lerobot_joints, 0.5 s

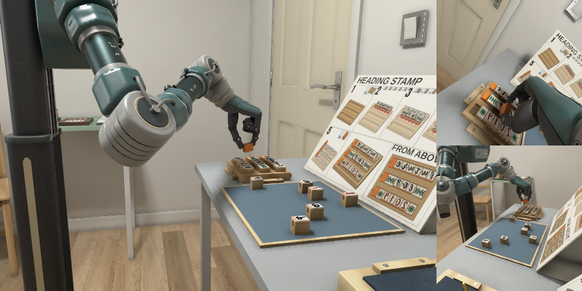R joints 21 39 -48 131 9 -81 52, 445 -62 86, 13 3 -99, 98 16 13, 11, tips 15 29 124, 15 64 125, 7 45 62, -10 43 56, -22 42 51. Torso joints 727. Base. Camera 196 -936 263, 19 96 -20, 98 -19 0
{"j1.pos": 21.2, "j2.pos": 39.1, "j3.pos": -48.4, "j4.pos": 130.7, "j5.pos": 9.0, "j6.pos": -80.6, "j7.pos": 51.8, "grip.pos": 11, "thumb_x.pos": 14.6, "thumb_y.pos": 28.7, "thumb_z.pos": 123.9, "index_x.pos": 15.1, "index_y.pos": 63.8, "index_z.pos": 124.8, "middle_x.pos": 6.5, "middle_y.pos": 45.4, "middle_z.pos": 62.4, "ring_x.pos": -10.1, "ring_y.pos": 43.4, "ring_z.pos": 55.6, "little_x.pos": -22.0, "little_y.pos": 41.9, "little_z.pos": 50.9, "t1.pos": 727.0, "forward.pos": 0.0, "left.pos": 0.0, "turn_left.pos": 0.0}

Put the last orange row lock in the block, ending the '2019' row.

{"j1.pos": 19.8, "j2.pos": 26.5, "j3.pos": -56.8, "j4.pos": 128.1, "j5.pos": -8.1, "j6.pos": -91.0, "j7.pos": 58.9, "grip.pos": 0, "thumb_x.pos": 16.2, "thumb_y.pos": 48.7, "thumb_z.pos": 117.8, "index_x.pos": 18.3, "index_y.pos": 45.5, "index_z.pos": 118.2, "middle_x.pos": 6.5, "middle_y.pos": 44.7, "middle_z.pos": 63.2, "ring_x.pos": -10.2, "ring_y.pos": 43.7, "ring_z.pos": 55.4, "little_x.pos": -21.6, "little_y.pos": 41.9, "little_z.pos": 50.9, "t1.pos": 727.2, "forward.pos": 0.0, "left.pos": 0.1, "turn_left.pos": 0.0}
